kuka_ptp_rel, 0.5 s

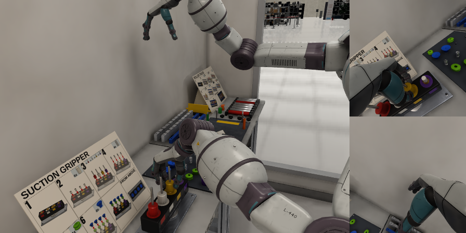R joints 97 11 -34 76 33 -111 31, 835 -53 583, 0 0 -100, 100 0 0, 119, tips 21 -14 152, 30 130 154, 6 130 155. L joints 35 57 -27 119 41 -74 36, 625 330 114, -1 2 -100, -100 6 1, 21, tips 22 -37 153, 35 -79 155, 8 -78 153. Torso joints 543. Base. Camera 262 1032 670, 40 -84 -36, -91 -42 -4

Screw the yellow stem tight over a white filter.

R: PTP_REL {A1 0.01, A2 -0.01, A3 0.00, A4 0.19, A5 0.00, A6 -0.14, A7 0.09}
L: PTP_REL {A1 7.09, A2 3.02, A3 -4.93, A4 -11.22, A5 36.10, A6 7.22, A7 -55.26}
L: GRIP(5.8)
